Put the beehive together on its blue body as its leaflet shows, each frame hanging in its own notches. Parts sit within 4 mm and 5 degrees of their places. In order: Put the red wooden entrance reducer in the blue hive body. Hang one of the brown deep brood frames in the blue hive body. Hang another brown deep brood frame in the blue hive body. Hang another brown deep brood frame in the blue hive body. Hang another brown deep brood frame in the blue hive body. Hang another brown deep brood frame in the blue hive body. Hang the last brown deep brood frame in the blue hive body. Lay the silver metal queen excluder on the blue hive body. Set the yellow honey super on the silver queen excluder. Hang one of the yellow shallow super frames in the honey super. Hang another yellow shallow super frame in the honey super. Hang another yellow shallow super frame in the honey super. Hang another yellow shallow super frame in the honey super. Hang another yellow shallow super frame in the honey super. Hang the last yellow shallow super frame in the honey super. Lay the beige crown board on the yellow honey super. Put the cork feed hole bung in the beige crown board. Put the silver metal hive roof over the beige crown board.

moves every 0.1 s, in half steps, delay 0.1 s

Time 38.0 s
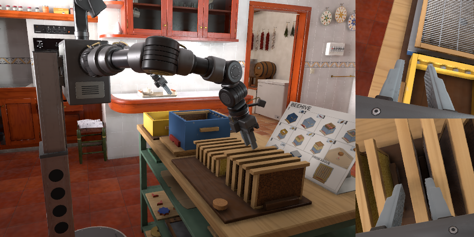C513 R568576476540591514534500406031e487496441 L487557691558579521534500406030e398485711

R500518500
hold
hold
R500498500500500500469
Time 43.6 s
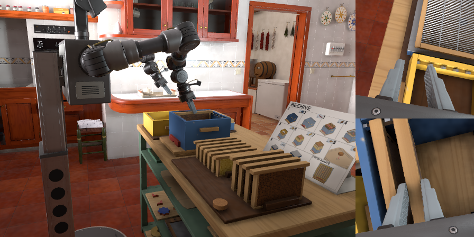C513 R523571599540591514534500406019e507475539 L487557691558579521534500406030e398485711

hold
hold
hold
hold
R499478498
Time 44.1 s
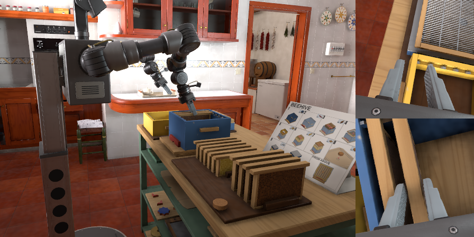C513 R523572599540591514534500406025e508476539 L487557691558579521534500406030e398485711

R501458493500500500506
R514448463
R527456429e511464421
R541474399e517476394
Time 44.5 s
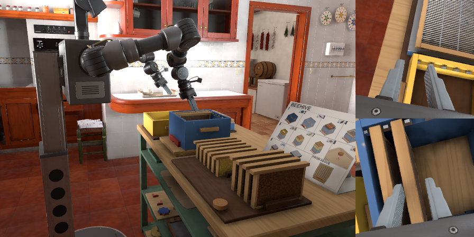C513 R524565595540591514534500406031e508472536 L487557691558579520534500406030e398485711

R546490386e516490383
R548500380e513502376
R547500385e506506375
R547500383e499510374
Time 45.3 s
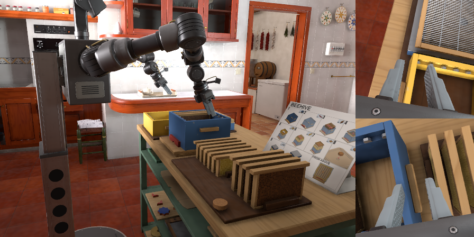C513 R543563547540591514534500406031e509476482 L487557691558579521534500406030e398485711

R543502385
R541504386e461544393
R540504384
R541506381
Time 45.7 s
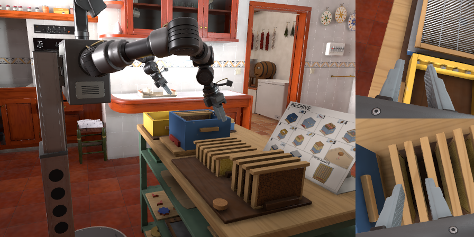C513 R552564524540591514534500406031e501483461 L487557691558579521534500406030e398485711

R541504381
R540504382
R538504384
R539506386
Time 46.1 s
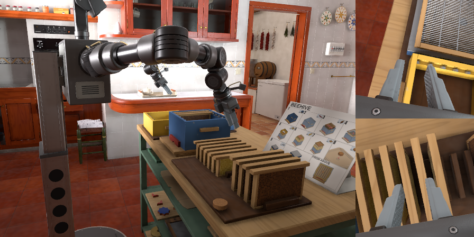C513 R559565504540591514534500406031e494488450 L487557691558579521534500406030e398485711

R540506384
R541506379
R538508384
R532518400
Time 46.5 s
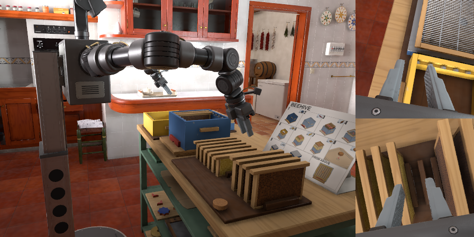C513 R567566481540591514534500406031e487492442 L487557691558579521534500406030e398485711

R526530421
R518536452
R509534481
R502524495
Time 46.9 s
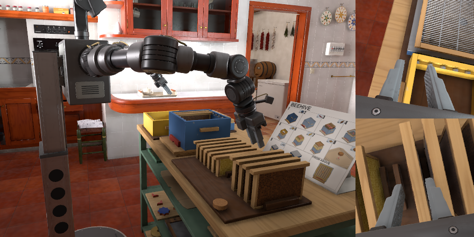C513 R571572467539591514534500406031e486495440 L487557691558579521534500406030e398485711

hold
R498500501
hold
hold
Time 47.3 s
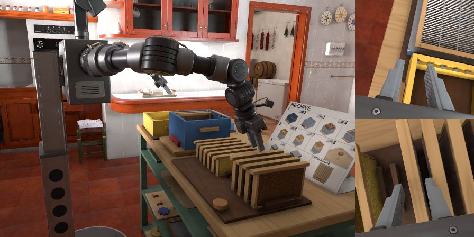C513 R571574467540591514534500406031e486496440 L487557691558579521534500406030e398485711

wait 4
R498514501
R498528501500498500500
R500536500
R500530500
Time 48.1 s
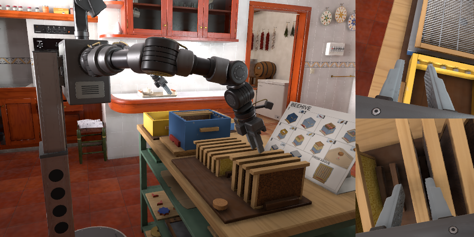C513 R571576467540591514534500406031e487497440 L487557691558579521534500406030e398485711

R500516500
hold
hold
R498500501500500500469
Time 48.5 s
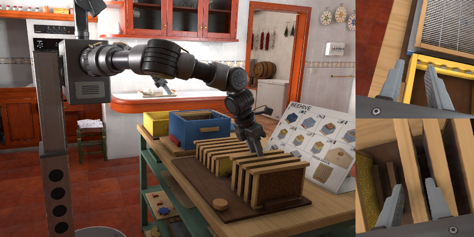C513 R571580467540591514534500406031e487498441 L487557691558579521534500406030e398485711

hold
R500500500
hold
hold
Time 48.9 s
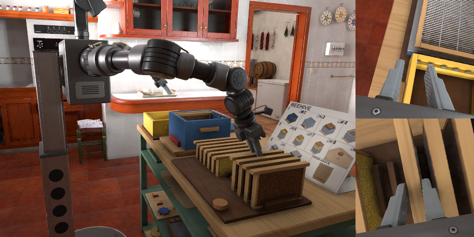C513 R571580467540591514535500406020e487498441 L487557691558579521534500406030e398485711

hold
R500496500
R500478500
R500456500
R501422502
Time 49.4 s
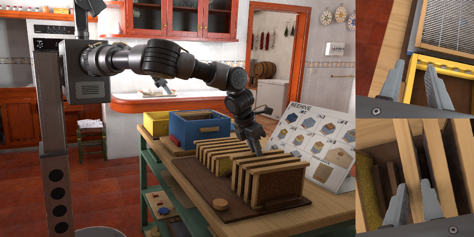C513 R571578467540591514535500406019e487497440 L487557691558579521534500406030e398485711

R497398503
R493384514
R487390530e496462502
R479416562500500500500
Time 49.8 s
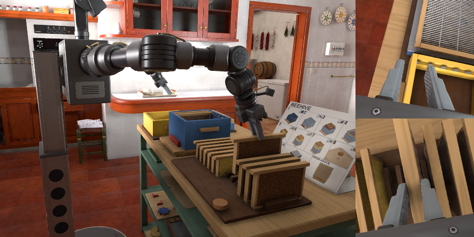C513 R571561468540591515534500406019e485493440 L487557691558579521534500406030e398485711

R472440589
R465464608
R463468613
R461472614
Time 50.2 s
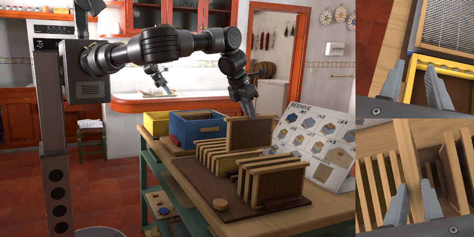C513 R566548483540591514534500406019e487488442 L487557691558579521534500406030e398485711

R460470612e529466540
R460470612e529458546
R462470611
R462472611e531450561
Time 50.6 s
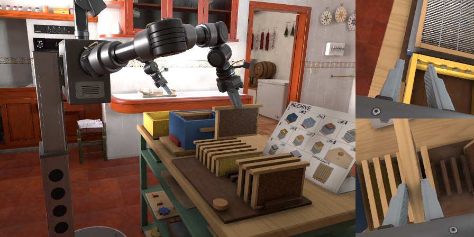C513 R558543505540590514534500406019e492481449 L487557691558579521534500406030e398485711

R463472613e531442569
R461472614e530442577
R460474612e526442583
R460478612e522440589
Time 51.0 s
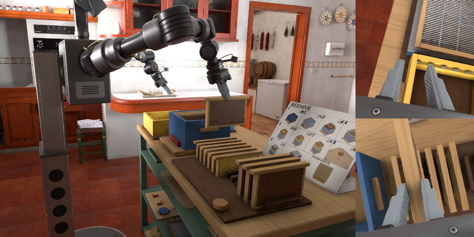C513 R550537529540591514534500406019e500468466 L487557691558579521534500406030e398485711

R458482613e520446594
R455488612e520458599
R454496612e519472603
R454500612e515474607
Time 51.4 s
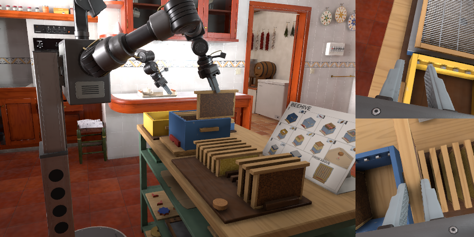C513 R542534551540591514534500406019e503459486 L487557691558579521534500406030e398485711

R454504612e510478611
R453504611e503478615
R455504610e490468616
R459502599e483470606
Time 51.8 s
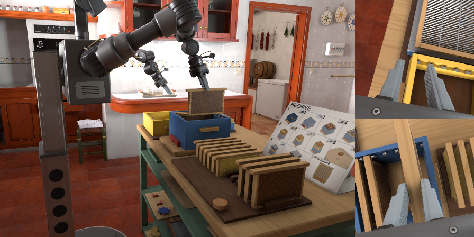C513 R534535571540591514534500406019e505456503 L487557691558579521534500406030e398485711

R465502583e485482590
R472500560e489494564
R483500540
R491500519
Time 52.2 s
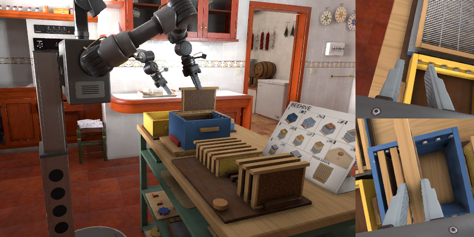C513 R526536589540591514534500406019e501452522 L487557691558579521534500406030e398485711

hold
hold
hold
hold
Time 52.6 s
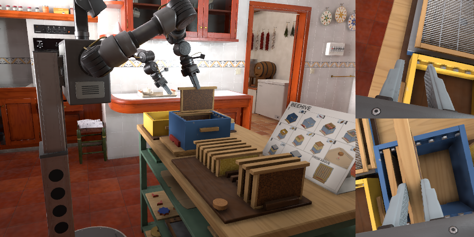C513 R526536590540591515535500406019e501452523 L487557691558579521534500406030e398485711

R500516500
R500536500
R500564500
R502580499
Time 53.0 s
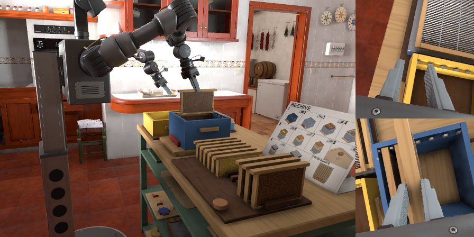C513 R526540590540591515534500406019e502454524 L487557691558579521534500406030e398485711

R500594500
R500594500e520556522
R497586499
R497574499
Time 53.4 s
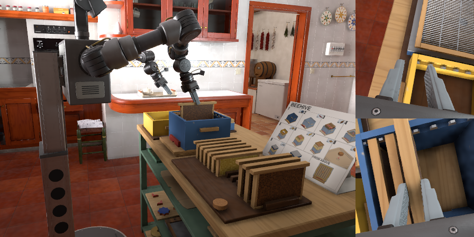C513 R526558591540591514534500406019e507465528 L487557691558579521534500406030e398485711

R497558499
R500544500
R500532500
R500526500500500500514
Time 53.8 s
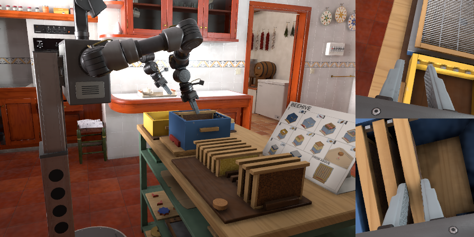C513 R526570591540591515534500406019e510473530 L487557691558579521534500406030e398485711

R499516498500500500506
hold
hold
hold
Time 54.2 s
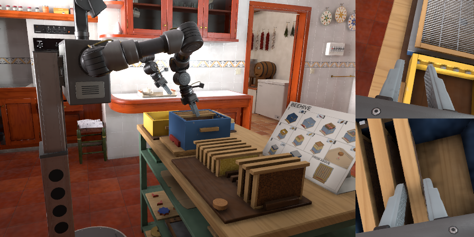C513 R526572590540591515534500406025e510476531 L487557691558579521534500406030e398485711

R500500500
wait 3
R500480500
R502462495500500500506
R512450468
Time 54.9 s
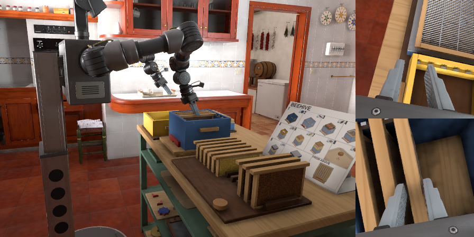C513 R526570590540591515535500406025e510476531 L487557691558579521534500406030e398485711

R523456437e500464432
R536470409
R543488395
R545500390
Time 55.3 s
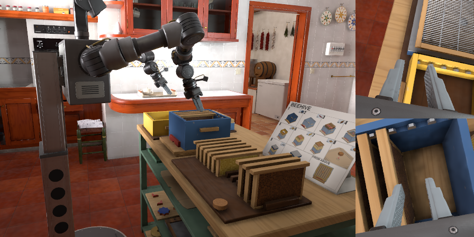C513 R531563578540591515534500406031e510469519 L487557691558579521534500406030e398485711

R545502390
R544500393
R543498394e489530380
R542500392
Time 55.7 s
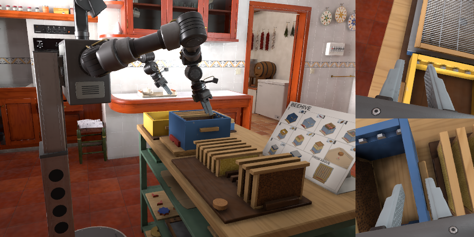C513 R541563554540591515535500406031e510473489 L487557691558579521534500406030e398485711

R543502389
R543502389
R541502390
R539502391e460540406
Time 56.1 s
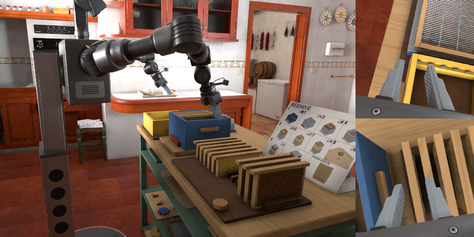C513 R548563535539591515535500406031e506478472 L487557691558579521534500406030e398485711

R536504390
R536504390
R538504389
R538504389
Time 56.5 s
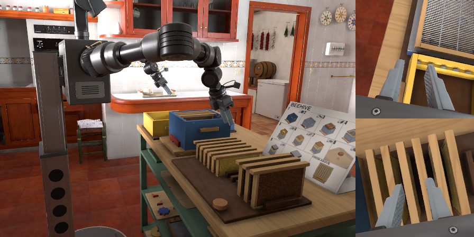C513 R556564513539591515535500406031e498485455 L487557691558579521534500406030e398485711

R539504391
R537504392
R537504392
R536506390
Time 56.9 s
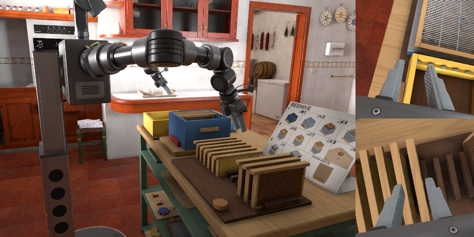C513 R564565489539591515535500406031e489491443 L487557691558579521534500406030e398485711

R538506389
R538504389
R535506392
R530518410
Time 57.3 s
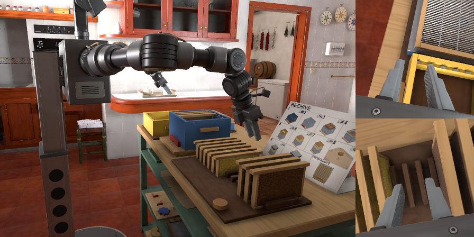C513 R571566470539591515535500406031e486493440 L487557691558579521534500406030e398485711

R524532430
R513538461
R506534484
R501520497
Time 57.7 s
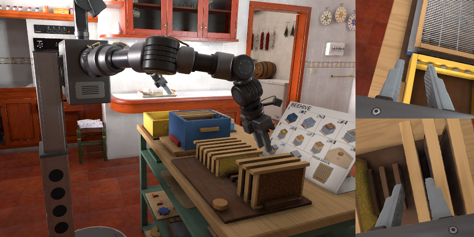C513 R575572458539591515535500406031e487495441 L487557691558579521534500406030e398485711

hold
hold
hold
hold
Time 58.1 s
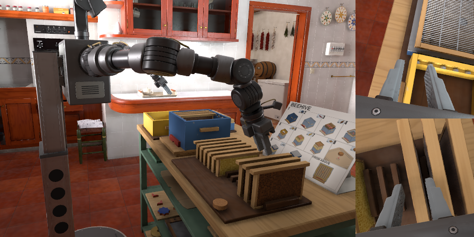C513 R575574458540591514534500406031e487496441 L487557691558579521534500406030e398485711

R500514500500502500500
R500528500
R498536501
R500528500
R500518500
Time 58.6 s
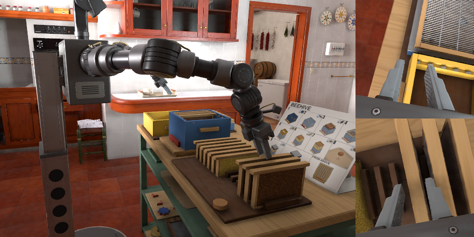C513 R575579458540591514534500406031e488498441 L487557691558579521534500406030e398485711

hold
hold
R500498500500500500469
hold
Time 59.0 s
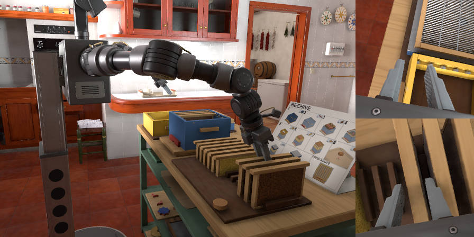C513 R575580458540591514534500406031e488498442 L487557691558579521534500406030e398485711

hold
hold
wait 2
R498496501
R498480501
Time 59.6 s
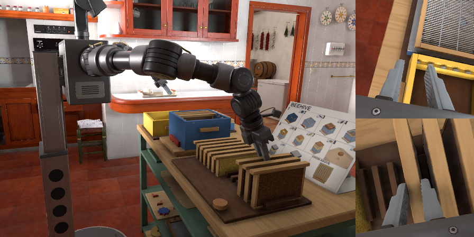C513 R575580458540591514534500406019e488498442 L487557691558579521534500406030e398485711

R500456500
R500422500
R499396503
R494384516e492460497
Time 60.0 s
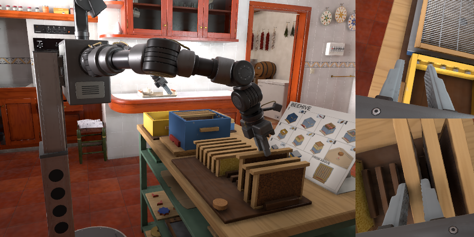C513 R575573458540591514534500406019e487496441 L487557691558579521534500406030e398485711

R488390532e493462499
R478416564e496468502
R471444592
R464466610
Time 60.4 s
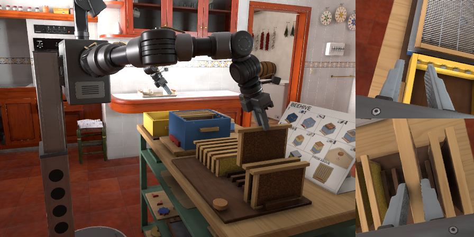C513 R573552463540591514533500406019e486489440 L487557691558579521534500406030e398485711

R461472614
R461474614
R461474614
R461474614e523468531
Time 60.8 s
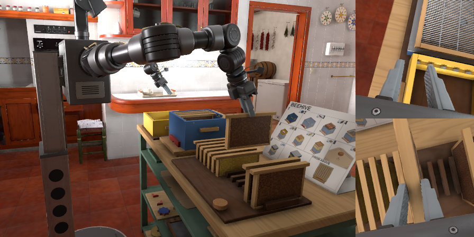C513 R565546485540591514533500406019e487486443 L487557691558579521534500406030e398485711

R461474614
R459474614
R459476614e532454558
R461474614e531446565
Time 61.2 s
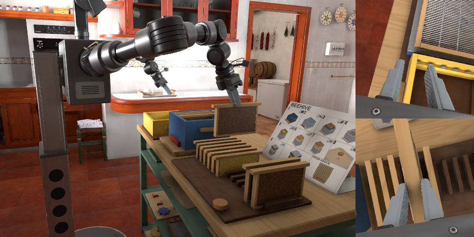C513 R558541507540591514533500406019e493480450 L487557691558579521534500406030e398485711

R463472613e530442572
R460474612e528446577
R459478614e524440588
R458484613e521444591
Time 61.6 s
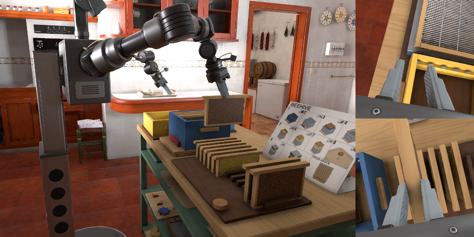C513 R550537529540591514533500406019e499469464 L487557691558579521534500406030e398485711

R458488613e520454594
R454494612e520466600
R452500613e516470605
R453504611
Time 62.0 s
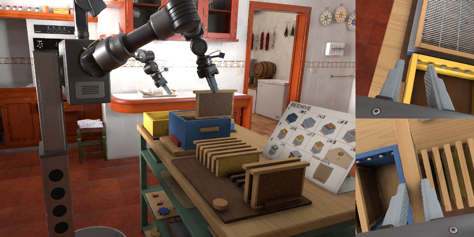C513 R541534554540591514533500406019e504459489 L487557691558579521534500406030e398485711

R454504608
R457502600
R463502584e493478588
R473502562e484472568
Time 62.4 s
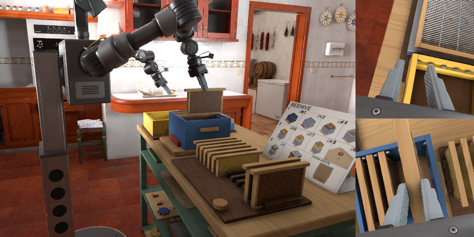C513 R532535575539591514534500406019e504455509 L487557691558579521534500406030e398485711

R481500541e485476546
R489500520
hold
hold
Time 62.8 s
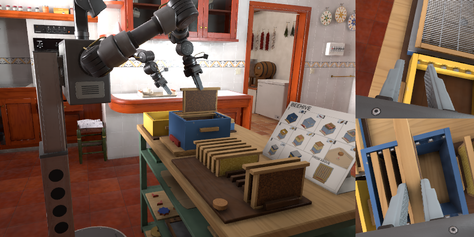C513 R529536582540591514534500406019e503452515 L487557691558579521534500406030e398485711

hold
hold
R500516500
R500536500499498498500
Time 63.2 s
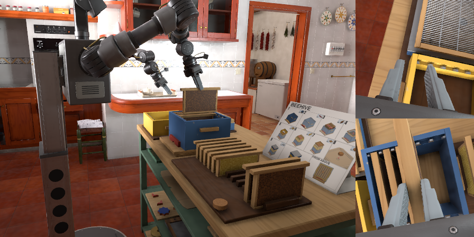C513 R529536582540591514534500406019e503453515 L487557691558579521534500406030e398485711

R502564499
R502582499
R500596500
R500594500e523556518
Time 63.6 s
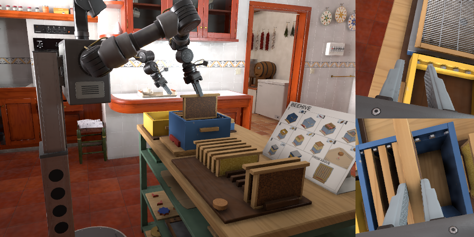C513 R529547582540591514534499406019e506459517 L487557691558579521534500406030e398485711

R497586499e519552518
R497574499e515546515
R497558499
R499546498
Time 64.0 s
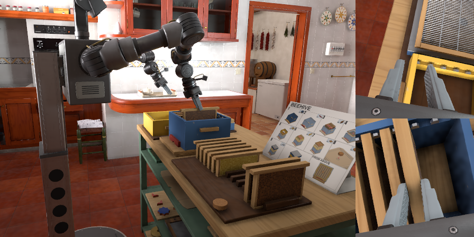C513 R529564582540591514534499406019e510470521 L487557691558579521534500406030e398485711

R500534500
R500526500500500500515
R500516500500500500506
hold
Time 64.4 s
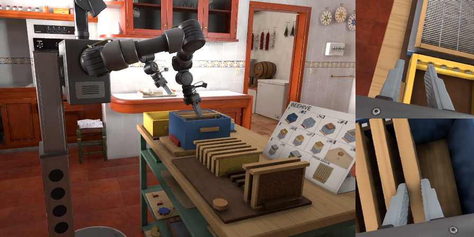C513 R529572582540591514534499406026e512476522 L487557691558579521534500406030e398485711

hold
hold
hold
R499480498
R501462493500500500506
